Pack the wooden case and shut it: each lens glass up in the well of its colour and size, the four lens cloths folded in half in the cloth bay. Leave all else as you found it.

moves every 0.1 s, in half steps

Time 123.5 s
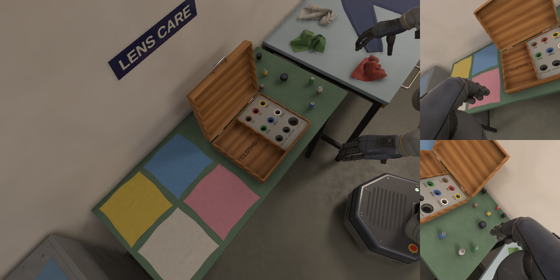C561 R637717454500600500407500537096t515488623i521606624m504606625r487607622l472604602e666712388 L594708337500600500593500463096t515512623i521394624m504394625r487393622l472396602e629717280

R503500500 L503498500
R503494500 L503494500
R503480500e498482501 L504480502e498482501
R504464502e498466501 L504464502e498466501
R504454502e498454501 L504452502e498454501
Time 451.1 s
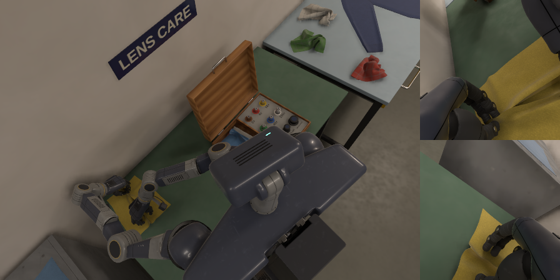C561 R392806317499600499427498431033t515522625i523571626m506571625r490540566l479539559e483745358 L363806347500600500432500427000t516459623i523445625m506445624r490457556l478458551e398745279

R502504499t500500499
hold
Rt500501499
Rt499502500
L503498500
Rt499503500i501501499
hold
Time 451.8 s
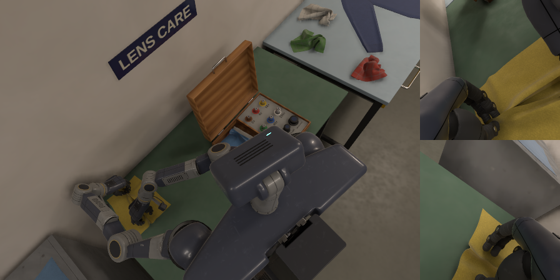C561 R391806317499600499427499431034t515521624i524571626m506571625r490540566l479539559e483744357 L363806347500600500432500427000t515459623i523445625m506445624r490457556l478458551e398745279

Rt499503500
Rt499509500i500492500m500496500
R503504497t500511500i499490501
R502504496t500501499i499496500m500496500
R498506494t500501499i500496500m500496500
Ri500498500m500496500
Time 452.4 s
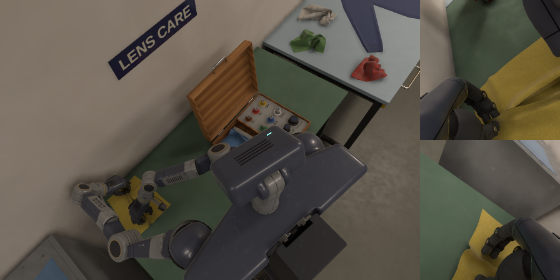C561 R391806316499600499427499431030t515520625i524564625m506566625r490540566l479539559e482744356 L363806347500600500432500427000t515459623i523445625m506445624r490457556l478458551e398745279

Rt500503499m500496500
Rt500515498i499496499m500497499r500500499l500501499
R504504499t501526494i499491497m500493497r500500497l500500498
Rt502534490i498487495m499489495l501500497
Rt502526491i498489496m499490496r500500497l501500497
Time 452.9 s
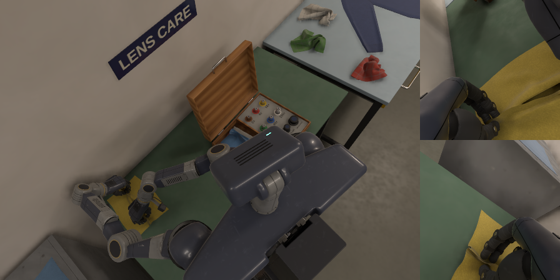C561 R391806316499600499427499431008t516535622i523556624m506559623r490540564l479539558e482744356 L363806347500600500432500427000t516459623i523445625m506445624r490457556l478458551e398745279

Rt501514495m500493498r500500497
Rt501510497m500496499r500500497l500500498
R504500502501500502500t501507498i500493498m500497499r500500497l500500498
Rt501503500i500494499m500498500r500500497l500500498
Rt500499501i500495500m500499501l500501498
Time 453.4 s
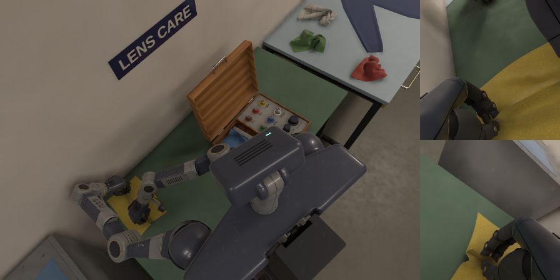C561 R391806316498600499427498431000t516542621i523555624m506554622r491540560l479539554e482744356 L363806347500600500432500427000t516459623i523445625m506445624r490457556l478458551e398745279

Rt500497502i499497500m500500501r499501498l500501498
Rt500497502i500497500m500500501
Rt500497501i500499500r499502499l500501500
Rt500498501m500501501r500501501l500500501
Rt500498501r500501502l500500502
Rt500498501r500500503l500499503
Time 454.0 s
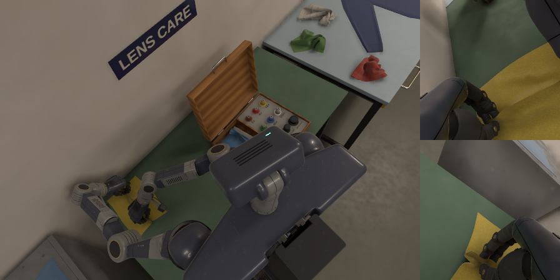C561 R390806316498600499427498431001t515537623i523552625m506554624r490541558l478541553e482744356 L363806347500600500432500427000t516459623i523445625m506445624r490457556l478458551e398745279

Rr500500503
Rr500499503l501499503
Rt500501500i500498500m500499500
Rt500505498i500496499m500497499r500500499l501500500
Rt500506498i499496499m500496499r500500497l501501498
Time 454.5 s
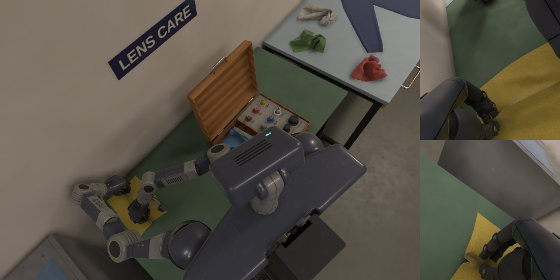C561 R390806316498600499427498431000t515538623i524552625m506553624r490541562l479539556e482744356 L363806347500600500432500427000t516459623i523445625m506445624r490457556l478458551e398745279

R506500500t500507498i499496499
Rr500500497l500500498
Rm500498499r500501497l500500498
Ri499495498m500497499l500500498
Rr500501498l500501498
Rt501507498
